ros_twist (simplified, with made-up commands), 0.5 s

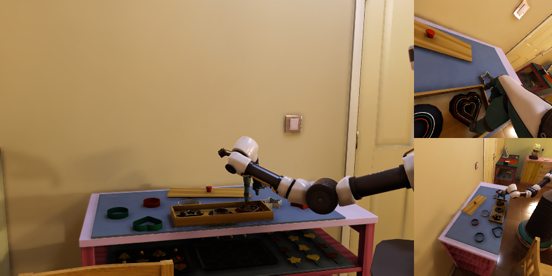R 634 -343 84, 1 0 -100, -5 -100 0, 56, tips 15 -2 124, 15 96 126, 6 43 74, -10 40 66, -22 39 60. Base. Camera 120 1009 532, 46 -87 -16, -89 -47 0

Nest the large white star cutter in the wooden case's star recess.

twist: {linear: {x: -0.030, y: -0.151, z: 0.008}, angular: {x: 0.00, y: 0.01, z: 0.97}}
gripper: {position: 0.049}
thumb: {thumb_x: 0.000, thumb_y: 0.009, thumb_z: -0.001}
index: {index_x: 0.000, index_y: -0.007, index_z: 0.000}
middle: {middle_x: 0.000, middle_y: 0.001, middle_z: 0.000}
ring: {ring_x: 0.000, ring_y: 0.000, ring_z: 0.002}
little: {little_x: 0.000, little_y: 0.000, little_z: 0.000}
cmd_vel: {linear: {x: 0.000, y: 0.000}, angular: {z: 0.000}}
